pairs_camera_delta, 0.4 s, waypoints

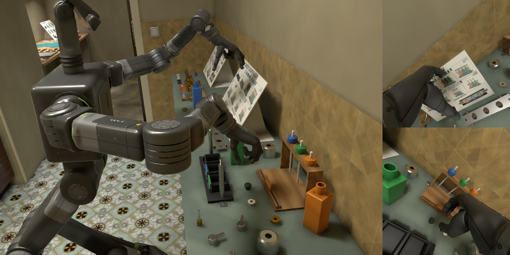R 175 103 988, 8 91 41, 99 -10 5, 25, tips 15 27 124, 24 67 125, 7 67 126, -10 40 66, -22 39 60. L 155 -255 1287, 6 90 43, -99 9 -5, 96, tips 15 12 123, 24 -105 124, 6 -106 125, -10 -40 66, -22 -39 60. Base. Camera 1470, -7 -90 -43

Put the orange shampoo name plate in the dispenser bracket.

R: position x=+77 y=+31 z=+1 rotation rx=+1.6 ry=-0.2 rz=+0.6 grip=+1 thumb thumb_x=+0 thumb_y=+0 thumb_z=+0 index index_x=+0 index_y=+0 index_z=+0 middle middle_x=+0 middle_y=+0 middle_z=+0 ring ring_x=+0 ring_y=+0 ring_z=+0 little little_x=+1 little_y=+0 little_z=-1 | L: position x=-1 y=+0 z=+0 rotation rx=-0.1 ry=+0.0 rz=+0.0 thumb thumb_x=+0 thumb_y=+0 thumb_z=+0 index index_x=+0 index_y=+0 index_z=+0 middle middle_x=+0 middle_y=+0 middle_z=+0 ring ring_x=+0 ring_y=+0 ring_z=+0 little little_x=+0 little_y=+0 little_z=+0 | base forward=+0 left=+0 turn_left=+0.0
